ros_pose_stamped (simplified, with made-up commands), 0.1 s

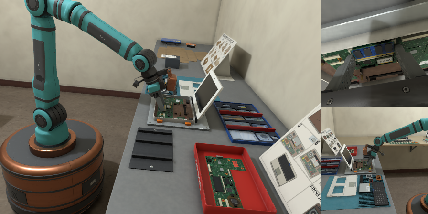R 441 525 20, 15 40 -90, -93 36 0, 68. Camera 1367 155 478, -84 33 -43, 32 94 9
pose: {position: {x: 0.4405, y: 0.5247, z: 0.0198}, orientation: {x: -0.553, y: 0.804, z: 0.125, w: 0.179}}
gripper: {position: 0.0680}

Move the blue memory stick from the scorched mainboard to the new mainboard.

pose: {position: {x: 0.4408, y: 0.5247, z: 0.0194}, orientation: {x: -0.550, y: 0.806, z: 0.124, w: 0.179}}
gripper: {position: 0.0796}
